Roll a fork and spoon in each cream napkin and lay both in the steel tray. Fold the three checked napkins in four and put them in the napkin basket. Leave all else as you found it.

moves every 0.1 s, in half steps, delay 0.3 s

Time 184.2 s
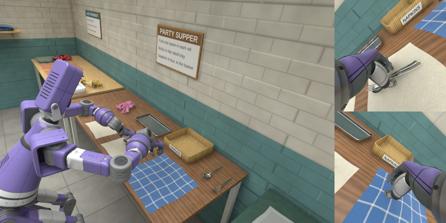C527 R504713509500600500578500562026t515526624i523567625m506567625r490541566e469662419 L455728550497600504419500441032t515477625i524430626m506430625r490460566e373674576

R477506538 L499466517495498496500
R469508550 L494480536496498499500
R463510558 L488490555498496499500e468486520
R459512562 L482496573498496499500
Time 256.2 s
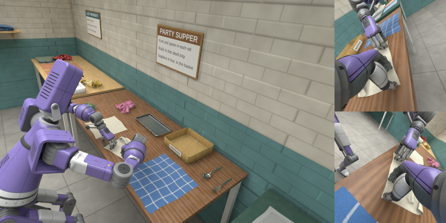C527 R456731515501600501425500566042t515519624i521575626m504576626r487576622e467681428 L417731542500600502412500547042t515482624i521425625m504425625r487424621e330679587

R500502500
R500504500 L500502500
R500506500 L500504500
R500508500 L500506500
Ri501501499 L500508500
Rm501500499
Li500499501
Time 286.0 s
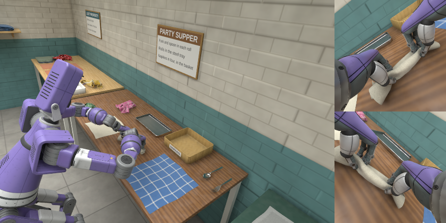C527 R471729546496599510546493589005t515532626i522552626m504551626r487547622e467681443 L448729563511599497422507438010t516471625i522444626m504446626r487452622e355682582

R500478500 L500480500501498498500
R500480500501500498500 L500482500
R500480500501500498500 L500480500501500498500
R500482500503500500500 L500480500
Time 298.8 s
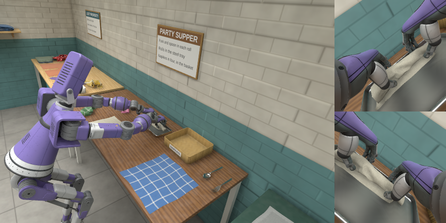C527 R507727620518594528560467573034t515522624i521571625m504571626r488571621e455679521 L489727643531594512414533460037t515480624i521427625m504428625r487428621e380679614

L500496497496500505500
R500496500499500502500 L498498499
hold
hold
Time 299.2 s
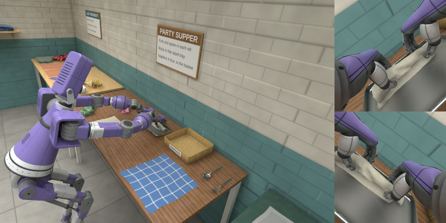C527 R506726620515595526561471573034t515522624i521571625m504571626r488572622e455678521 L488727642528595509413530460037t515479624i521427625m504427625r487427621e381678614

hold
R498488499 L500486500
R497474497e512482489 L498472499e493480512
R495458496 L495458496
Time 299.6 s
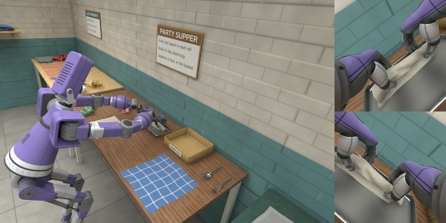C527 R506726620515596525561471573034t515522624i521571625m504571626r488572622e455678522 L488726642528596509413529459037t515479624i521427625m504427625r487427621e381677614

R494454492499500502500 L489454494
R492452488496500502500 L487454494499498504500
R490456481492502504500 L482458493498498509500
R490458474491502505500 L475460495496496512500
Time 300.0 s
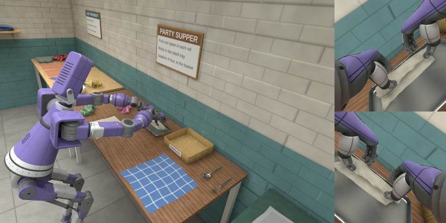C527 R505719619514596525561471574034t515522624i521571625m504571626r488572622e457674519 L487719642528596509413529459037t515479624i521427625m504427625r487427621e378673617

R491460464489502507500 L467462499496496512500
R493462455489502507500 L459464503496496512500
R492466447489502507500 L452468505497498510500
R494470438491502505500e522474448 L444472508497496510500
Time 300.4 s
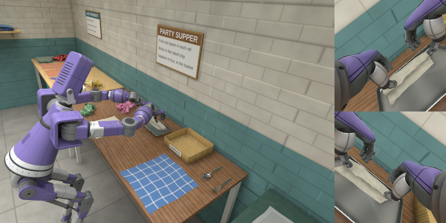C527 R503710614512597519563478574034t515522624i521571625m504571626r488572622e461669514 L482710641521597508413522457037t515479624i521427625m504427625r487427621e375668620

R493476430491500505500 L437478511496496512500
R493482430491500505500 L438482509497496510500
R494492438491502505500 L445492507498498509500e459486521
R498494449492502504500 L454496509496498507500e468484517
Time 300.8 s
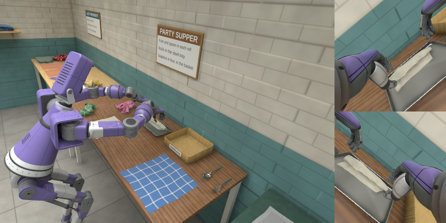C527 R501703601508599513565485575034t515522624i521571625m504571626r488572622e465664503 L470704643513599506413515454037t515479624i521427625m504427625r487427621e367664626

R498496462495500503500 L467498506e477490512
R499500479 L482500503499500504500e488498505
R499498494
hold
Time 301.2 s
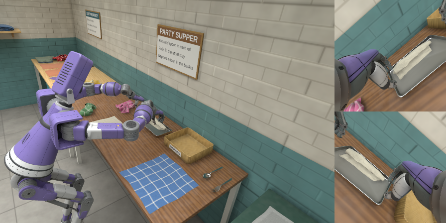C527 R500702589506600507566491575034t515522624i521571625m504571626r488572622e467663494 L460703644509600504413510452037t515479624i521427625m504427625r487427621e359662630

hold
R504500514501500498500t500497500i500503500m500503500r500503500 L513500500500500497500t500503500i500497500m500497500r500497500
R507502526504500498500t500492500i500508500m500508500r500508500 L526500500501500493500t500508500i500492500m500492500r500491500
R511506540507498498500t500487500i500513500m500513500r500513500 L538504500502502491500t500512500i500488500m500488500r500488500
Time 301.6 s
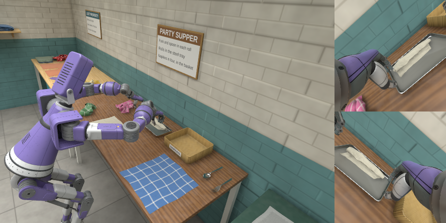C527 R500702589505600507566491575034t515522624i521571625m504571626r488572622e467663493 L459703644507600504412509452037t515479624i521427625m504427625r487427621e359662630

R513510547509498495500t500489500 L546508501500502490500
R514514555512498495500 L552512499502502488500
R514518555512498495500 L551516501503502487500
R514520553512498495500 L548520501503502487500
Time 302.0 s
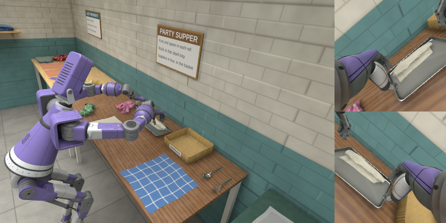C527 R502703596507599511565487575058t515511624i521584625m504583626r488584622e466664499 L467704644513599505413514453058t515490624i521416625m504416626r487416621e364663628

R511524550512498495500 L546524501501502486500
R510528544512498495500e487514535 L540524502504504485500
R510530542512498495500 L536526501503504487500
R510532539514498493500 L532528503501502486500
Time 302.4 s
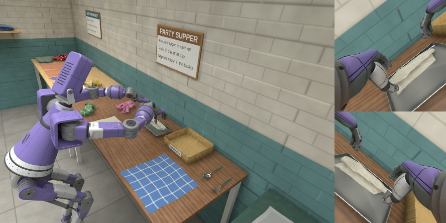C527 R505707608510597520563478575062t515508624i521585625m504585625r488586622e463668508 L478708644522597506414522455061t515491624i521415625m504415625r487414621e371667624

R508534535512498495500 L527532504501502486500
R507534532509498495500 L525534505503502490500
R506538531 L520536504502500494500
R505540525504500498500 L516540503
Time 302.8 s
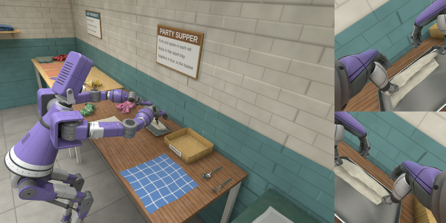C527 R507714617514595529561469573062t515508624i521585625m504585625r488586622e460672515 L485714645532595506415532457061t515491624i521415625m504415625r487414621e375672620

R503540518 L512542504
R503532513 L509534502
R501524508 L506524502
R502514504
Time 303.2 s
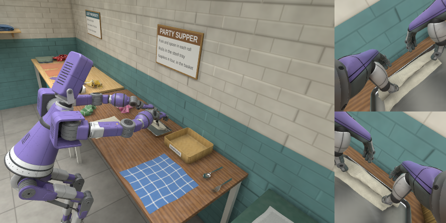C527 R508722622515594532560466573062t515508624i521585625m504585625r488586622e455676522 L488722646534594507416534458061t515491624i521415625m504415625r487414621e379676616

hold
L501500498
hold
hold
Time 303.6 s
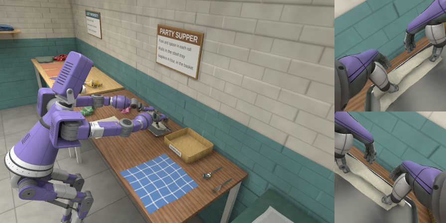C527 R509725623515594532560466573062t515508624i521585625m504585625r488586622e453678525 L489725646534594507416534458061t515491624i521415625m504415625r487414621e380678614

R500500500
R499502502 L498502499
R500504500 L498506499
R500506500 L500508500
R500506500 L500506500
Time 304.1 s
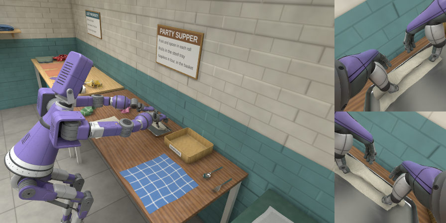C527 R509725623515594532560466572062t515508624i521585625m504585625r488586622e452678525 L489725646534594507416534458061t515491624i521415625m504415625r487414621e381678614

R499506502 L498506499
hold
R500502500 L500504500
hold
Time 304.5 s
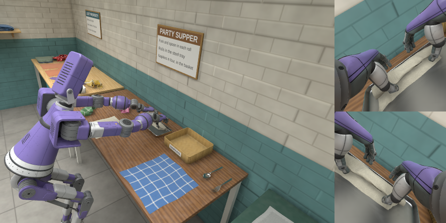C527 R509726623515594532560466572062t515508624i521585625m504585625r488586622e452678525 L489726646534594507416534458061t515491624i521415625m504415625r487414621e380679614

R500502500
hold
hold
R498502499 L498502499t500501500
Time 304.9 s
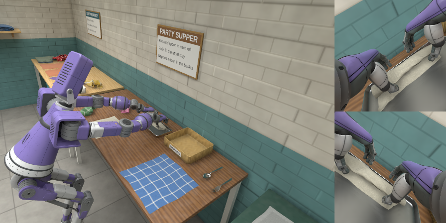C527 R509727623515594532560466572062t515508624i521585625m504585625r488586622e452678525 L489727646534594507416534458061t515491624i521415625m504415625r487414621e381679613

R495502496 L495502496
R492502494 L494502495
R492502494 L492502494
R492502491 L491502492e486496514
R489502491 L488502493t500502500
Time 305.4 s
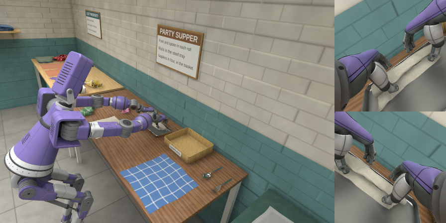C527 R508727623515594532560466573061t515509624i521585625m504585625r488586622e453679524 L488727645534594507416534458061t515491624i521415625m504415625r487414621e379679614

R489502491 L489502491
R489502491t500498501 L489502491
R492502491 L491502492500502500500t500503500
R492502494t500497500 L489502494
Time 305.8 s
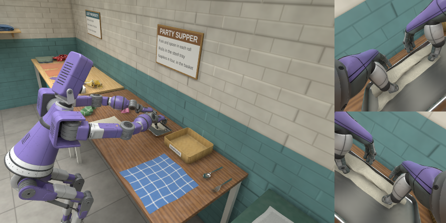C527 R506727621515594532560466573061t515510624i521585625m504585625r488586622e455680519 L486727643534594508416534458061t515491624i521415625m504415625r487414621e376679617

R494502495 L494502495
R495502496t501496500 L495502496
Lt501503500
Rt500497500
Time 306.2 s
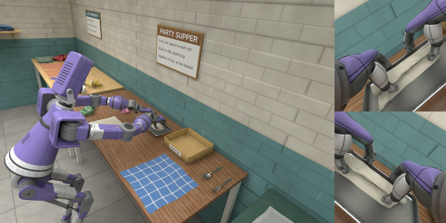C527 R504727619515594532560466573061t515509625i521585625m504585625r488586622e457681516 L484727642534594507416534458061t515491624i521415625m504415625r487414621e373679619

Lt500504500
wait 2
Rt500497499
Le499518494
Le499530489
R499502502 Le499534486
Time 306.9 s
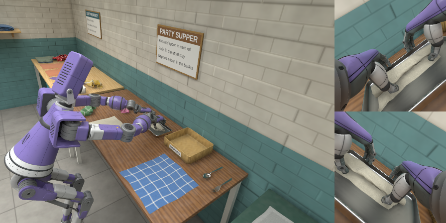C527 R504726619515594532560466573062t515508625i521585625m504585625r488586622e457681516 L484727641534594507416534458062t515492624i521415625m504415625r487414621e373680619

Rt499499500 Le500534487
Re503494500 L501502498e501534486
Lt500502500e503530484
R502502501497500503500t500499501 L503502503499500502500
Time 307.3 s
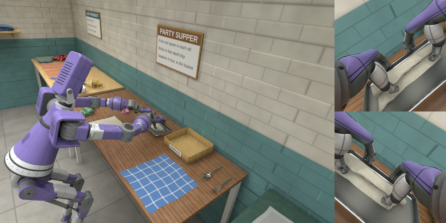C527 R504727619515594532560466573063t515507624i521585625m504585625r488586622e457681516 L484727642534594507416534458063t515493624i521415625m504415625r487414621e373686617

R502502501495498506500 L505502504498498506500t500501500
R503502503492500506500 L506502505497498510500
R503500503490500510500t500499500 L508500506494500513500
R503500503487500510500 L508500506493500515500t499500500
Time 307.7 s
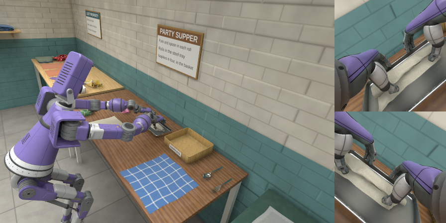C527 R503727619514594530560468573063t515508624i521585625m504585625r488586622e457679517 L484727642533594506415533458063t515493624i521415625m504415625r487414621e374688615

R505498504486500511500 L506498505493500515500t499499500
R505502504486500511500t500501500 L506500502493500515500t500498500
R502502504488500511500 L504502501492500516500
R502502504490500510500 L504504501493500515500
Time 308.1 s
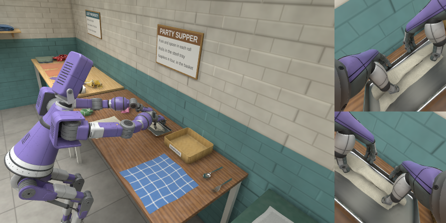C527 R504727619507597522562478576063t515507625i521585625m504585625r488586622e454676524 L485727642524597502413522456064t515494624i521415625m504415625r487414621e381683611

R502504501491500508500 L504506501493500512500
R497506500 L503504500495500509500
R498504499497500500500 L500504497498498506500e546456447
R503502497 L497504497499498504500e529470464
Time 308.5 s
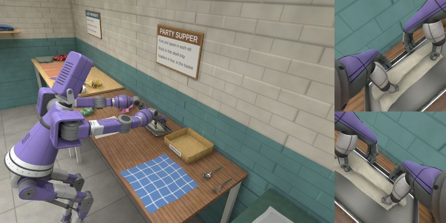C527 R504728620499599514563490577062t515508625i521585625m504585625r488586622e446672535 L485728643513599497411510456062t515492624i521415625m504415625r487414621e390676604

R500500500e491496511 Le514486483
Re492496509
Re492494509
Re491496511
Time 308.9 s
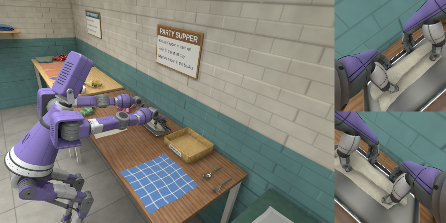C527 R504728619498599512563492577062t515508625i521585625m504585625r488586622e445672536 L485729642509599495411506455062t515492624i521415625m504415625r487414621e397669597

Re491496511 L500500500
hold
hold
hold
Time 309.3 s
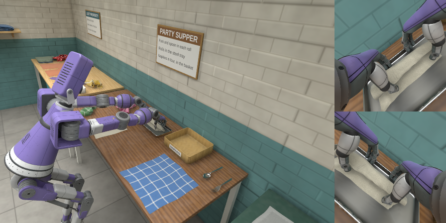C527 R504728619498599512563492577062t515508625i521585625m504585625r488586622e444672537 L485729642509599495411506455062t515492624i521415625m504415625r487414621e396670597

hold
hold
R498500499499500502500t500504500i500495500m500495500r500495500 Lt500495500i500505500m500505500r500505500
R498502499 Le504496495
Rt500504500i500495500m500495500r500495500 Lt500495500i500505500m500505500r500505500
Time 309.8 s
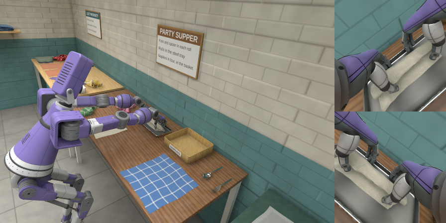C527 R504728619498599512563492577062t515508625i521585625m504585625r488586622e443672538 L485729642509599495411506455062t515492624i521415625m504415625r487414621e396670597

R498502499t500504500i500495500m500495500r500495500 Lt500496500i500505500m500505500r500505500
Rt500504500i500495500m500495500r500495500e496500505 Lt500496500i500505500m500505500r500505500e494506508
Rt500504500i500495500m500495500r500495500 Lt500496500i500505500m500505500r500505500
R499502502498500499500t500504500i500495500m500495500r500495500 Lt500496500i500505500m500505500r500505500e491510511
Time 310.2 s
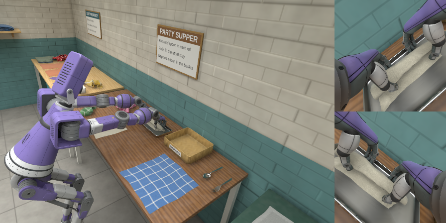C527 R503729619497599512563493577053t515512625i521580625m504580626r488580622e444672537 L485729642509599495411506455052t515487624i521420625m504420626r487420621e397669597

R500502497t500504500i500495500m500495500r500495500e487498513 Lt500496500i500505500m500505500r500505500
R498502499499500502500t500505500i500495500m500494500r500495500e485494516 L500502500t500496500i500505500m500505500r500505500
R497500500t500505500i500495500m500494500r500495500 L500502500t500495500i500505500m500506500r500505500e508494491
Rt500505500i500495500m500494500r500495500 Lt500495500i500505500m500506500r500505500e499502502
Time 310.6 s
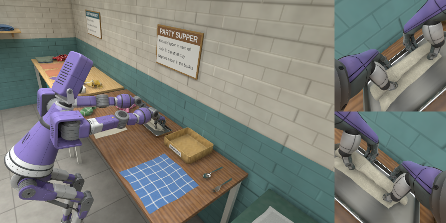C527 R503729619498599511563493577041t515517625i521573625m504573626r488573622e442671539 L485729642509599495411506455041t515483625i521426625m504427626r487427621e395671598

Rt500505500i500495500m500494500r500495500 Lt500495500i500505500m500506500r500505500e485514519
Rt500506500i500495500m500494500r500495500 Lt500495500i500505500m500506500r500505500e491508511
R500502500t500506500i500495500m500494500r500495500e513506487 L499502502500502500500t500494500i500506500m500506500r500505500e508492491
R500502497t500506500i500495500m500494500r500495500e517506483 Lt500494500i500506500m500506500r500505500e509490489
